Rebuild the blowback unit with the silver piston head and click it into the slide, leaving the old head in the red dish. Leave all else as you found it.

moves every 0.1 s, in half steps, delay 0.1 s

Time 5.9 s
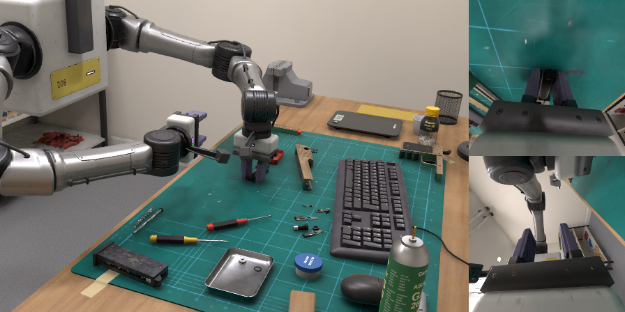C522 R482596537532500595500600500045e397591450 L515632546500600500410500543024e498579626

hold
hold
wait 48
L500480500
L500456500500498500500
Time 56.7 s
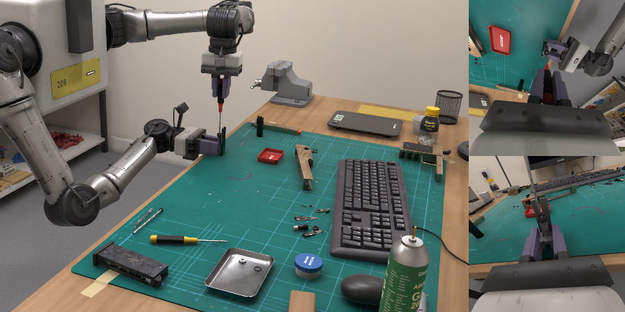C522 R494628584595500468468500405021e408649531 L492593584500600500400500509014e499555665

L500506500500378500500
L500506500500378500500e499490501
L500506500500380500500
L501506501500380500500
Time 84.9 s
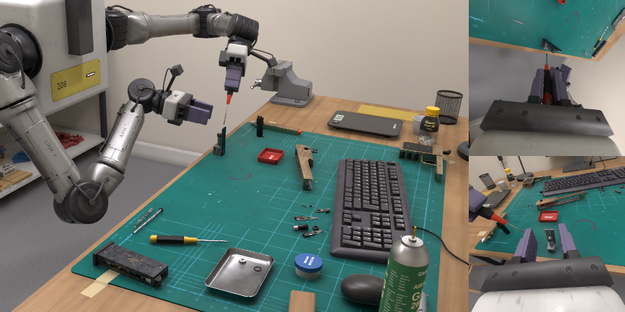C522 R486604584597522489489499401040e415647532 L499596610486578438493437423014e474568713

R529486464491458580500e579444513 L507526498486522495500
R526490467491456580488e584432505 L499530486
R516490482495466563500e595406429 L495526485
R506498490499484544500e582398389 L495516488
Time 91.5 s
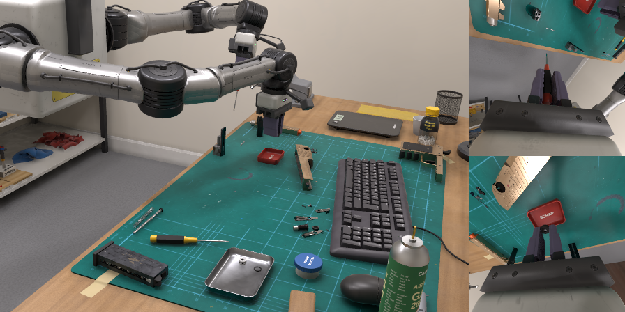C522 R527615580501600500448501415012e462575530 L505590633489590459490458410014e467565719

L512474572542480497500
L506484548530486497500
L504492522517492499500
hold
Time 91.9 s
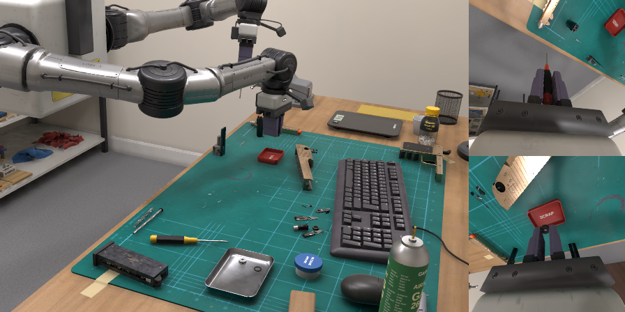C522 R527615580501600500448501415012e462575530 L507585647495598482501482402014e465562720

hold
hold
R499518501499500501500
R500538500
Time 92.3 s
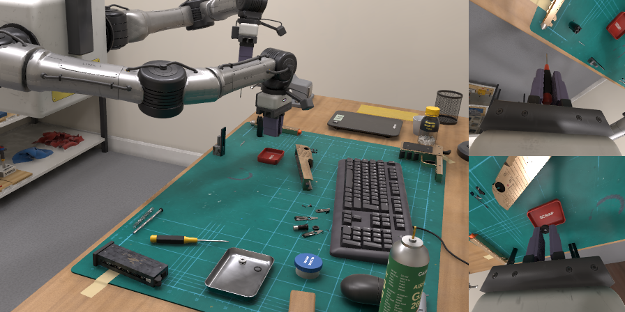C522 R527616580501600500448501415012e462575530 L507585647495599484502484401014e466561720

R500552500499502501500
R500552500
R500546500e497518503
R500536500 Le497490500
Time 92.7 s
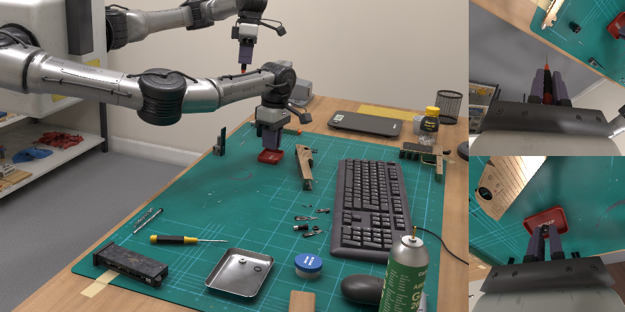C522 R527626580500600499447499415012e462579532 L507585647495599484502484401014e466561720

R501530499
R500526500501500501510
R500516500500500500509
hold
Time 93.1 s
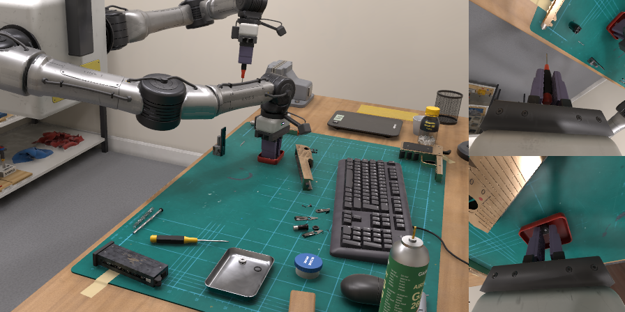C522 R527632580499600500447500415012e461583532 L507585647495599484502484401014e466560720

hold
hold
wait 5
R500478500
R500454497500500500513
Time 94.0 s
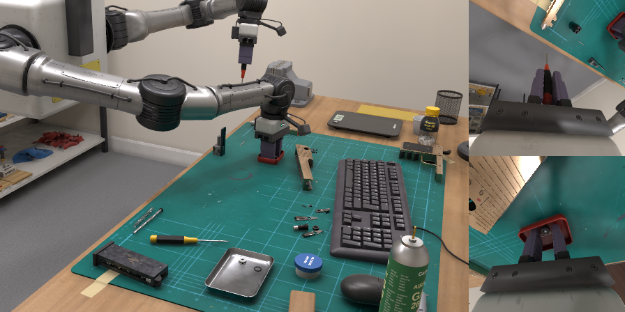C522 R527632580500600499447499415021e461583532 L507585647495599484502484401014e465560720

R500430482500494500500
R496424459501486501500
R490444427501472501500e492470421
R485478399500460500500e485488402
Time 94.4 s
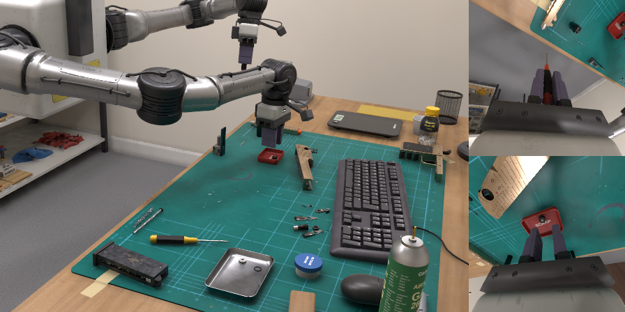C522 R527620577500600500451500413021e462577527 L507585647495599484502484401014e465560720

R481498382500456500500e478496392
R481502382500454500500
R483500383500454500500
R483500386499456501500
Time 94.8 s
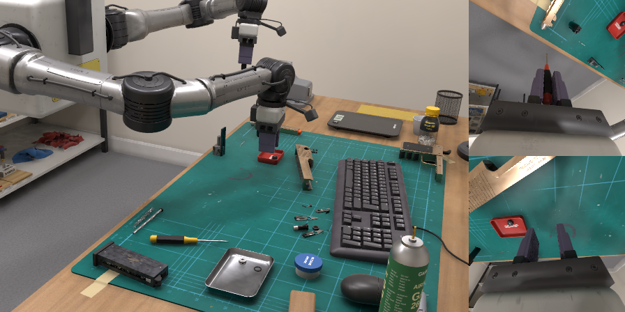C522 R523617555500600500478500402034e457575506 L507585647495599484502484401014e465560720

R481500385500456503500
R483500383501456501500
R483500383500456500500
R483500383500454500500e456492432
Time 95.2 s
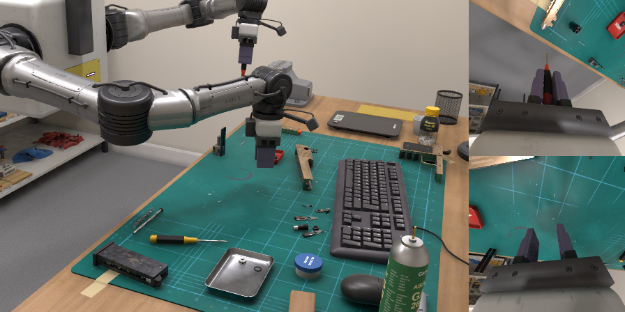C522 R520617531500600500510500401034e450576489 L507585647495599484502484401014e465560720

R483500383499454501500e456488438 Le501508501
R483500383500456500500e460490443
R483500383500456500500e460494449
R483500383500454500500e460496454
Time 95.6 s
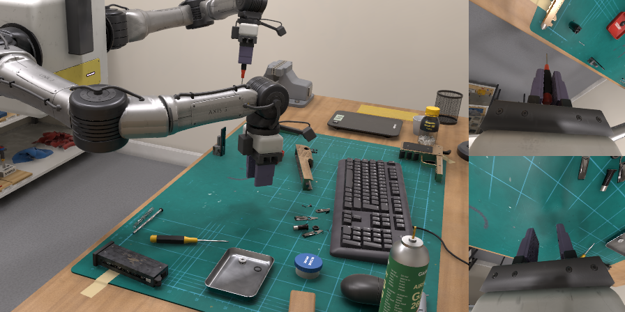C522 R516617507500600500541500409034e441575476 L507585647495599484502484401014e466561720

R484500385500454500500e459490459
R484500385500456500500e462494464
R481500385500456500500e467494468
R481500385500454500500
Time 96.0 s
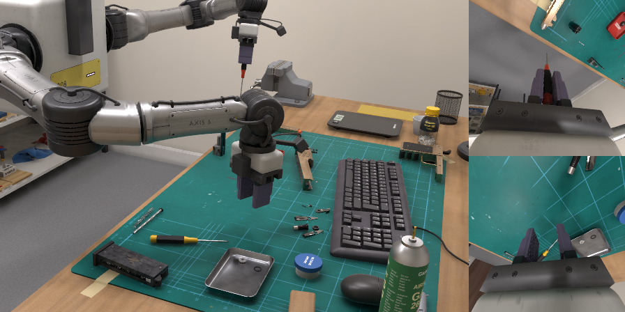C522 R513617483500600500567501426034e433573467 L507585647495599484502484401014e466561720

R483500386497456500500
R485498393499458499500
R488498417500468500500
R492500445500478500500
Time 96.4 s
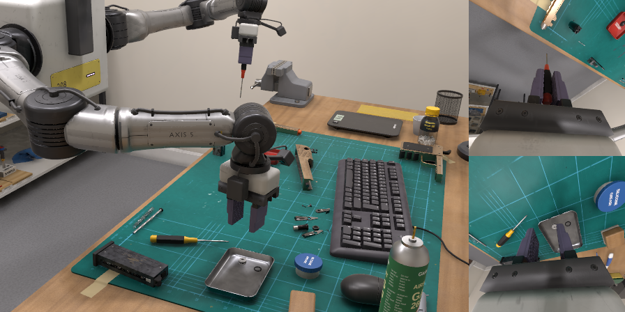C522 R509617460500600500587500450034e428572463 L507585647495599484502484401014e466561720

R497500473
R499500492499496499500
hold
hold
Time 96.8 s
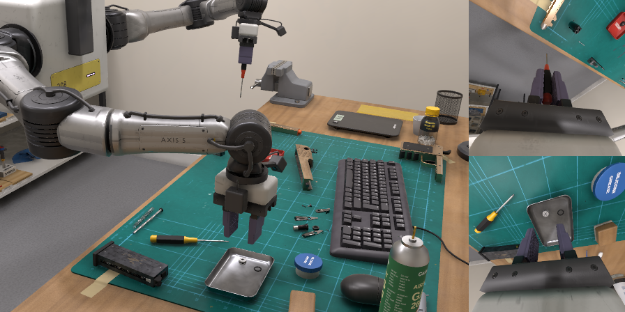C522 R508617453500600500591500459034e427572462 L507585647495599484502484401014e466561720

hold
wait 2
R499520499500500500490
R499540499
R497552497
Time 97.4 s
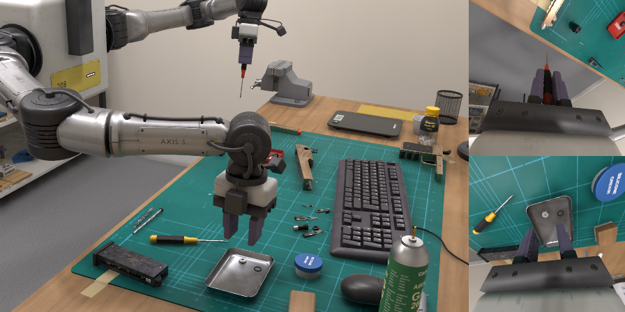C522 R508619453500600500591500459034e427573462 L507585647495599484502484401014e466561720

R499548499
R499540499
R499532499e501510501
R500526500e501504501
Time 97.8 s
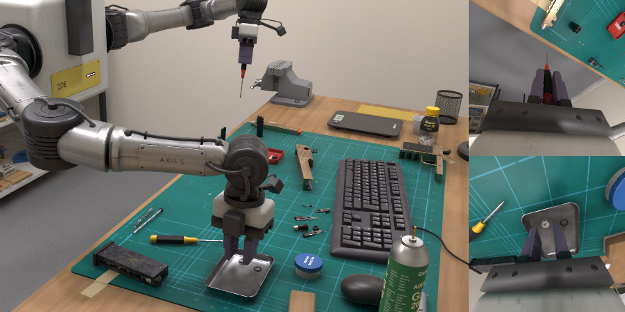C522 R508628453500600500591500459024e427577463 L507585647495599484502484401014e466561720

R500524500
hold
R500506500
hold
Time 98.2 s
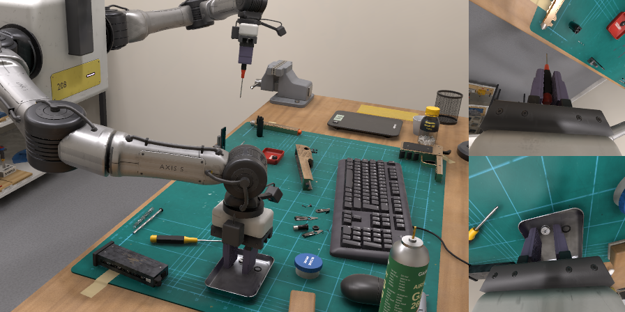C522 R508632452500600500591500459024e427579463 L507585647495599484502484401014e466561720

R500500500500500500483
hold
hold
hold
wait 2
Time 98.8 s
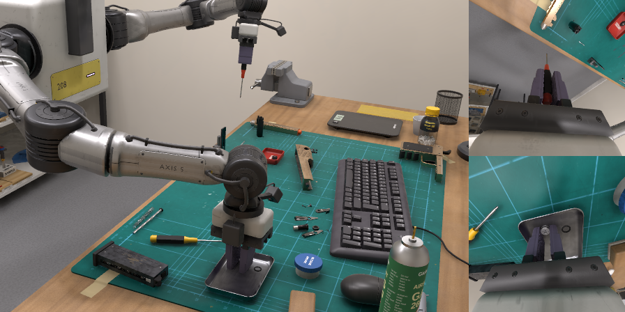C522 R508632453500600500591500459014e427579463 L507585647495599484502484401014e466561720

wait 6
R500480500
R500456503
R498428517500506500500
R495420536500514500500 L500500500
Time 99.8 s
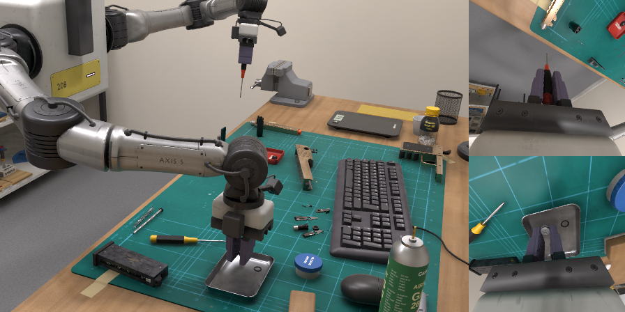C522 R508626453500600500591500459013e427577462 L507585647495599484502484401014e466561720

R489440570500524500500
R485470599501534501500
R482490615501538501500e496498496
R482494617501540501500
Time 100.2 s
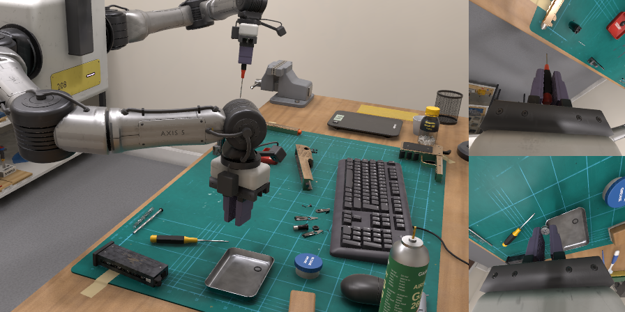C522 R505616468500600499582500443013e424573460 L507585647495599484502484401014e466561720

R483494616501540501500
R483494616501540501500
R482494617501540501500
R480494616500540500500
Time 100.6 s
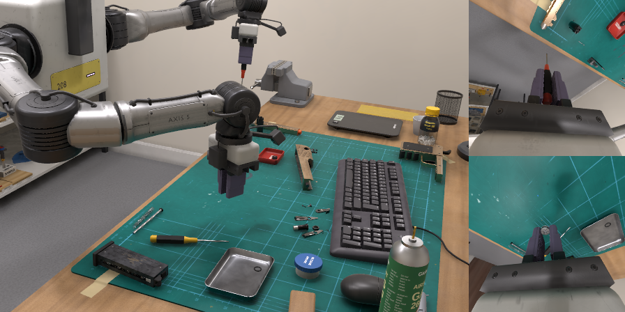C522 R501614492500600500563500422013e425573461 L507585647495599484502484401014e466561720

R482494617500540500500e533498526
R483492616500540500500
R483492616503540500500
R483492616503540500500
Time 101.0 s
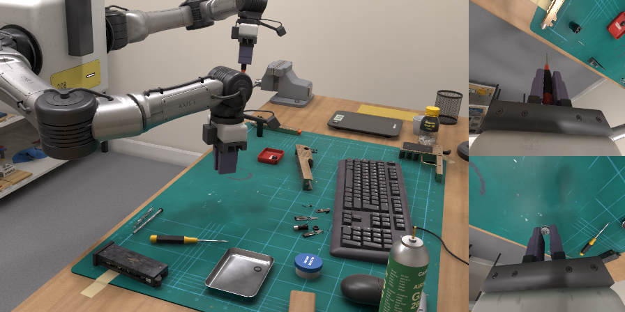C522 R498613515500600499538499408013e431574466 L507585647495599484502484401014e466561720

R482494615501538501500
R482492615500538500500
R482492615500540500500
R483492616500540500500
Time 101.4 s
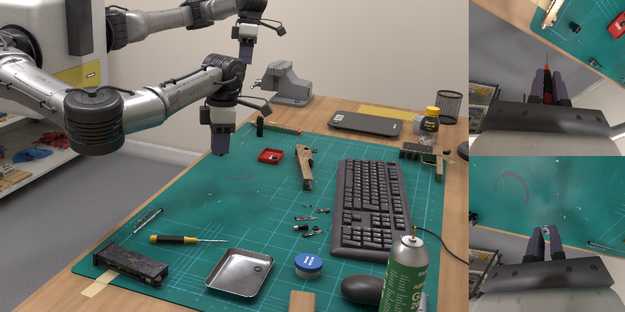C522 R494611539500600500512500401013e440575475 L507585647495599484502484401014e466561720

R482492615501540501500
R482492615501540501500e544496571
R483494613500540500500
R485496607500536500500
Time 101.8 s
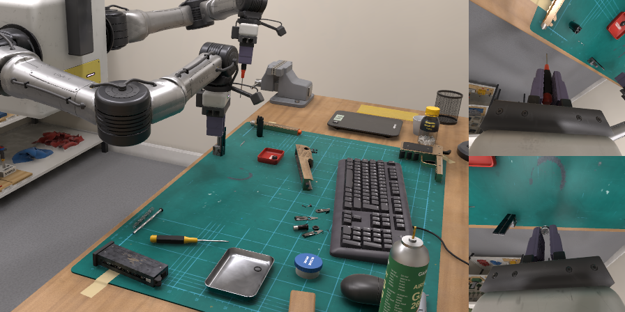C522 R490609562499600500483500401013e450576489 L507585647495599484502484401014e466561720

R492502594500524500500
R498506578501512499500
R502510561
R503510545
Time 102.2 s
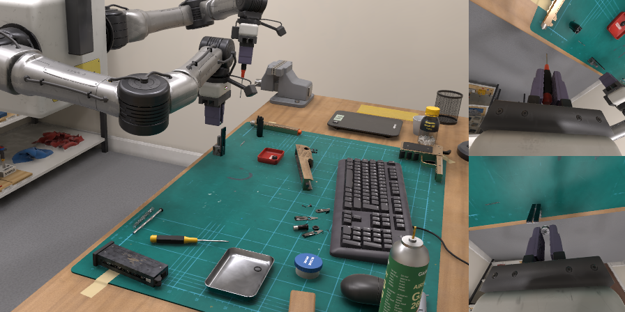C522 R489610581500600500469500405013e457576505 L507585647495599484502484401014e466561720

R503506524500500500500
R501502508
hold
hold
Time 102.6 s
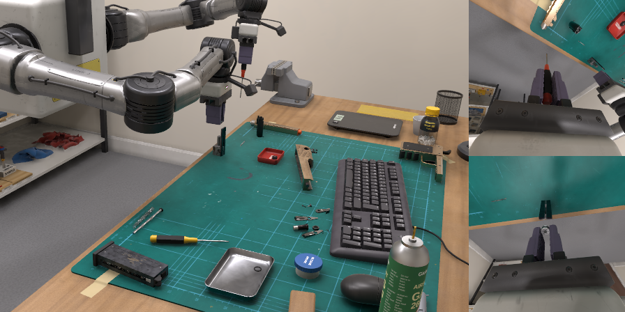C522 R489611585500600500469500405013e459576510 L507585647495599484502484401014e466561720

hold
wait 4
R503514500500514500500
R503530500500524500500
R501538501500520500500
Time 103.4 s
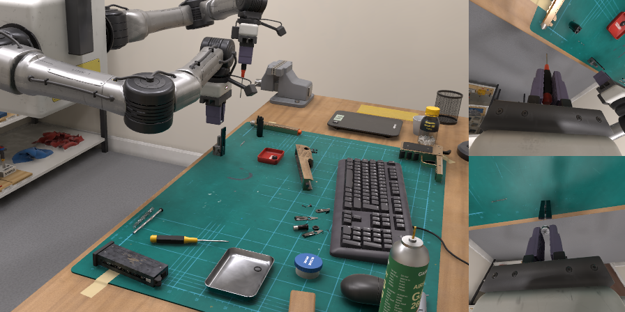C522 R489612585500600500466500406013e458577510 L507585647495599484502484401014e466561720

R500532500
R500522500500502500500
R500514500
R500510500
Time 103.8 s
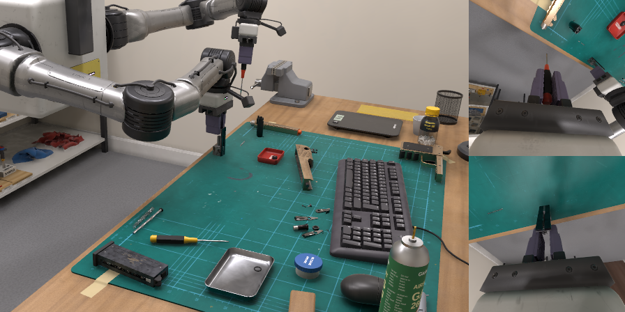C522 R489618585500600500457500410013e458581510 L507585647495599484502484401014e466561720

R500508500
R500506500
hold
hold
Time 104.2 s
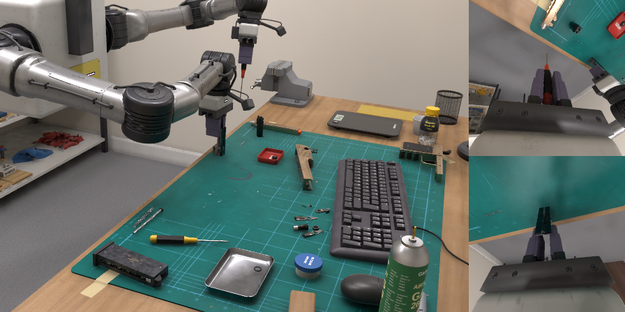C522 R490620585500600500457500410013e458582510 L507585647495599484502484401014e466561720

hold
hold
R500504500
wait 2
R500504500
R500504497
R499504499
R496504499
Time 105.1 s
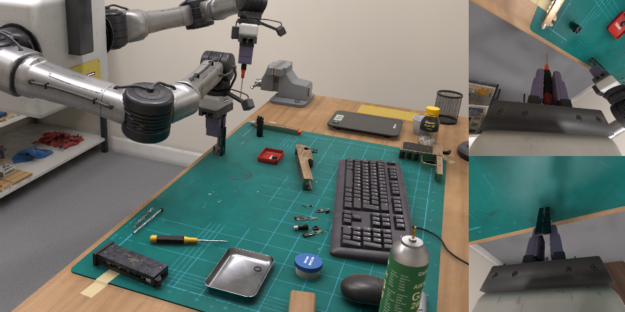C522 R490620585500600500457500410013e458582510 L507585647495599484502484401014e466561720

R496502502
hold
R499504501
R500504503
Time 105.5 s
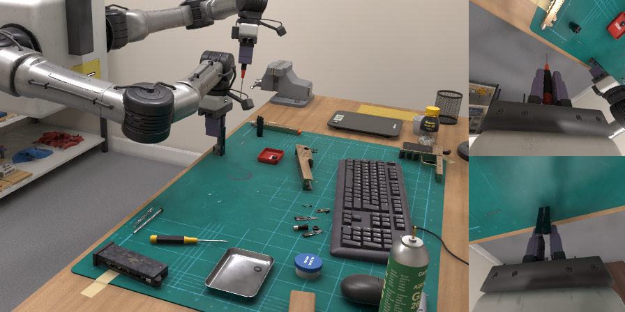C522 R489620585500600500457500410013e458582510 L507585647495599484502484401014e466561720

hold
R500504503
R501504501
hold
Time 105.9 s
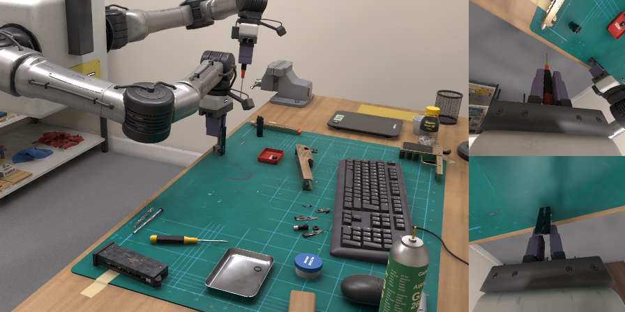C522 R490620585500600500457500410013e458582511 L507585647495599484502484401014e466561720

R500504497
R500504494
hold
hold
